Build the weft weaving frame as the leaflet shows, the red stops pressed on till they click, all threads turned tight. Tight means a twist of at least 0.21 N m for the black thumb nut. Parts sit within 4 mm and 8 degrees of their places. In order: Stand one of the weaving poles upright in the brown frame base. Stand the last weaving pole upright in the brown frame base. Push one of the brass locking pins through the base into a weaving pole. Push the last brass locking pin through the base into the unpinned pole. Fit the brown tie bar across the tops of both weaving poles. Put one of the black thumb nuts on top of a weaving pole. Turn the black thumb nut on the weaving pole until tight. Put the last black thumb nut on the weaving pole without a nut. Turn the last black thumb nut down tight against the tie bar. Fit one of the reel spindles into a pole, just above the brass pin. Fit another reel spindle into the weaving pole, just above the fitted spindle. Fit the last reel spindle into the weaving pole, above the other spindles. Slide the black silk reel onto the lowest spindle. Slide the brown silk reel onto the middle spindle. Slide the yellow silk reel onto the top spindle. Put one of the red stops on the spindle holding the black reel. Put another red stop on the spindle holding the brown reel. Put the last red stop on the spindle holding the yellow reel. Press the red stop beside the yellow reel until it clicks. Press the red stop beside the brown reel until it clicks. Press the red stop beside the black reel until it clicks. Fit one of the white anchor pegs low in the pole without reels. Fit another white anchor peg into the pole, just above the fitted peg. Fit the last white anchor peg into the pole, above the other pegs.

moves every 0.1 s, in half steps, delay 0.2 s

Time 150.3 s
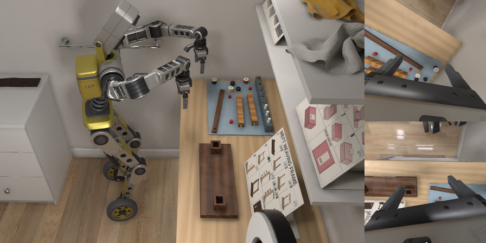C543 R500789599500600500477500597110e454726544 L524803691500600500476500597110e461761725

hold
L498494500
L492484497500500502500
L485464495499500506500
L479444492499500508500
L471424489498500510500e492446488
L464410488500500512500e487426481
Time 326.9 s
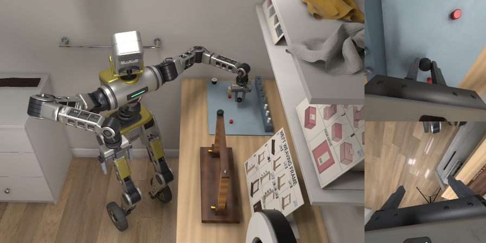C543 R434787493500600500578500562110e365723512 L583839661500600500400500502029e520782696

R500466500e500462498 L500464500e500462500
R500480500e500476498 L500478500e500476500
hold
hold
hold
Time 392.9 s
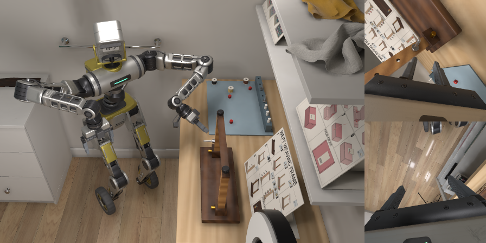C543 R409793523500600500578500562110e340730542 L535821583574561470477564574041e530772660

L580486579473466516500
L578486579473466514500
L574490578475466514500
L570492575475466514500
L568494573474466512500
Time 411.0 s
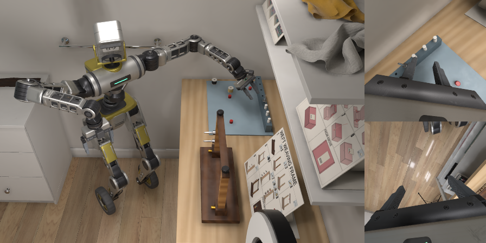C543 R409793523500600500578500562110e340730542 L604817646558575469430527434041e516773709

L555516558475472514500
L548520551480476513500
L540524539482480509500
L526526527489486504500
L514522513496492501500
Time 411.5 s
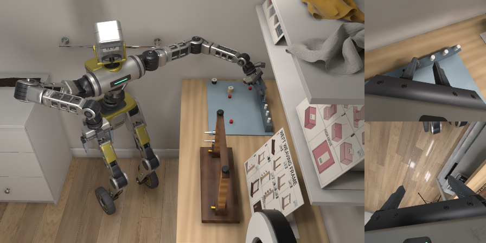C543 R409793523500600500578500562110e340730542 L616822659557574466445504417041e518774706

L505514505
L502506502500500500500
L500500500
hold
hold
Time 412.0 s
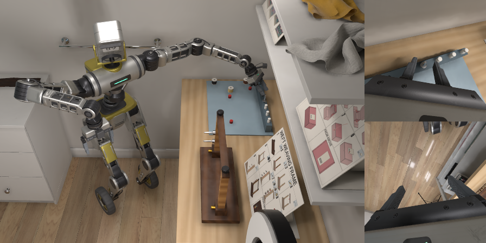C543 R409793523500600500578500562110e340730542 L619826662558574466449500414041e520775704

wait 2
L500504498
L500510498
L502522498
L505530497
L507538495
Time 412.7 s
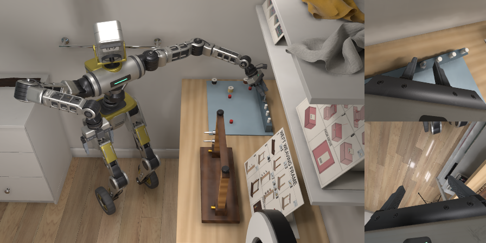C543 R409793523500600500578500562110e340730542 L619828662558574466449500414041e520776703

L507544495
L505540497
L505532497
L503522496
L502514498
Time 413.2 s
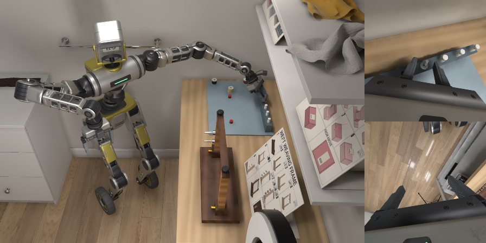C543 R409793523500600500578500562110e340730542 L621838661558574466449500414041e522779698

hold
hold
hold
L500500500500500502460
hold
hold
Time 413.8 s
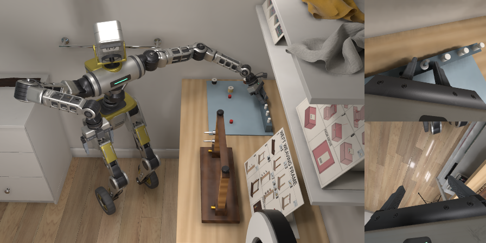C543 R409793523500600500578500562110e340730542 L621840660558574466449500414041e523779697

hold
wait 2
L500492500
L500480500
L500464500
L500450500
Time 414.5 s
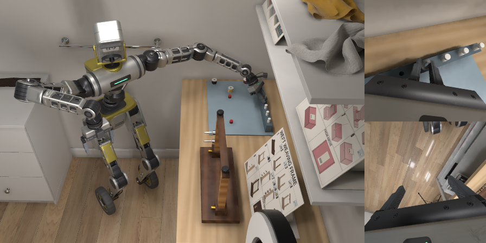C543 R409793523500600500578500562110e340730542 L621839660557575466449500414020e523779698

L498436500500500498500
L494432497500502498500
L486440487505506495500
L476452477512512492500
L463464465514518488500
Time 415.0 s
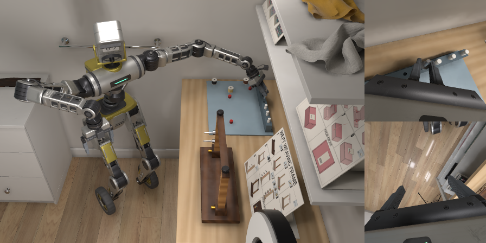C543 R409793523500600500578500562110e340730542 L620824660558574466448501415020e520775702

L454474460519520485500
L449480457521522483500
L447484454521524483500
L447486452521524483500
L447484452521524485500
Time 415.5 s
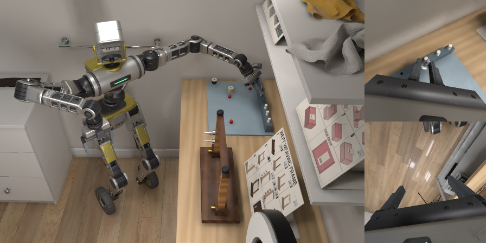C543 R409793523500600500578500562110e340730542 L609815649562572468435523427020e516773709

L447482454521524485500
L447482454521524483500
L445484452523524484500
L445484452523524484500
L445482452521524483500
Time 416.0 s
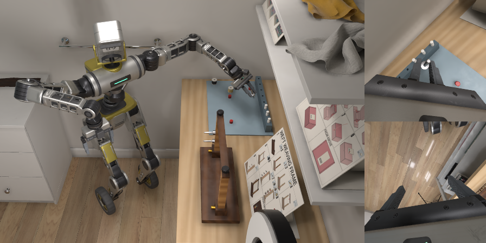C543 R409793523500600500578500562110e340730542 L594811636565569468427547451020e514773711

L445480452521522483500
L446480450522522481500
L446482450522524481500
L446482450521524483500
L446480450521522483500
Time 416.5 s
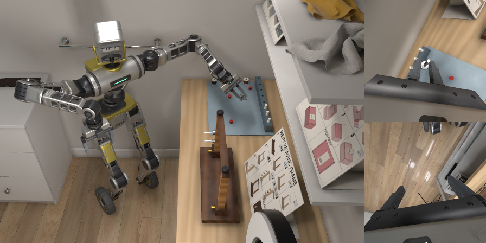C543 R409793523500600500578500562110e340730542 L579805622570564467429567479020e517773708

L444480450522522481500
L444480450522524481500
Re500500500 L446480450522524481500e521496461
L444480450521522483500
L444480450521522483500
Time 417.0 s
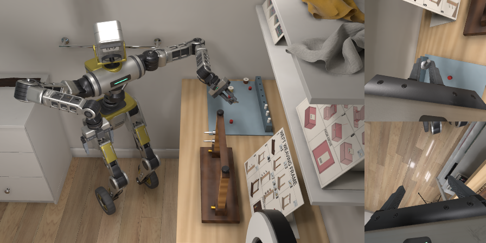C543 R409793523500600500578500562110e340730542 L564800608572559464440579510020e522774699

L443484452522522481500
L445482452520522481500
L443484452522524481500
L443484452522524481500
L443484452522522481500e512486433
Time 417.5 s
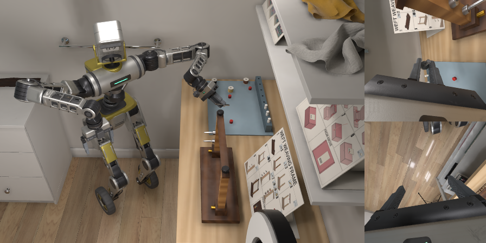C543 R409793523500600500578500562110e340730542 L550795596574555461457583535020e527773687

L443484452522522481500e510484433
L445484452522522481500e506484432
L447486452519522483500e500484431
L453488453519520485500
L468492460517518487500
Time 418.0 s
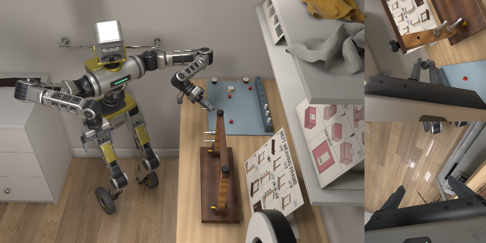C543 R409793523500600500578500562110e340730542 L533790581574550455485578561020e530769665

L483496469512514490500
L497500481505508495500
L504502489
L505502495500500498500
hold
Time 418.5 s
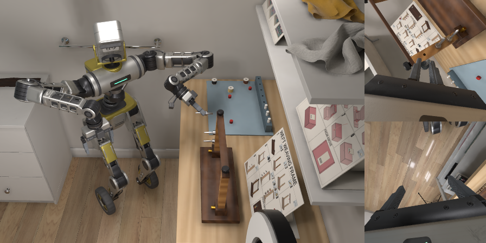C543 R409793523500600500578500562110e340730542 L527789573573548451500571571020e530767657

hold
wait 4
L501504496
L502512490
L504522478
L505528470500502500500
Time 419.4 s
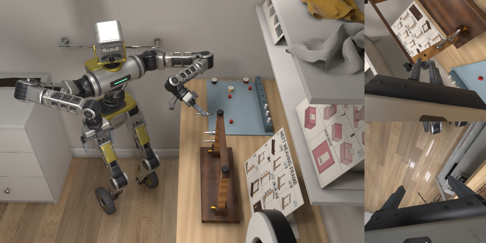C543 R409793523500600500578500562110e340730542 L528789572573548452501571571020e530768657

L507528473
L508524477500502500500
L507516485
L505506495
L502502498
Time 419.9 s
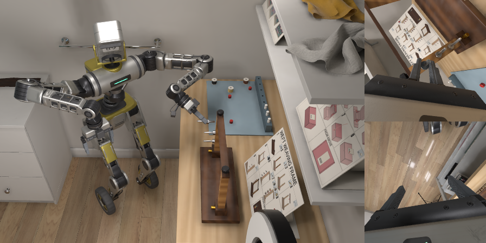C543 R409793523500600500578500562110e340730542 L530797565573548451501571571020e529771652

hold
hold
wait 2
L502500500
L504500501
L506500501
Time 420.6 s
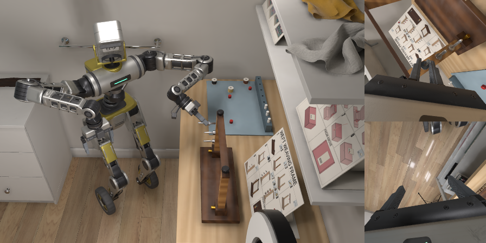C543 R409793523500600500578500562110e340730542 L531797564573548451501571571020e529771652

L506500499
L506500499
L508500499
L510498500
L510498500
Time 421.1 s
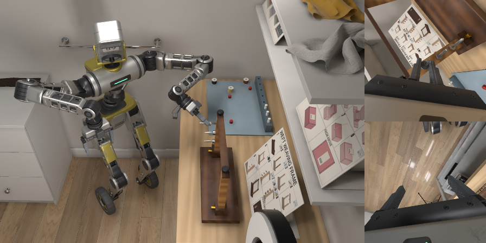C543 R409793523500600500578500562110e340730542 L533797564573548451501570571020e530771653

L508498499
L508498499
L510498500
L510498500
L510498500
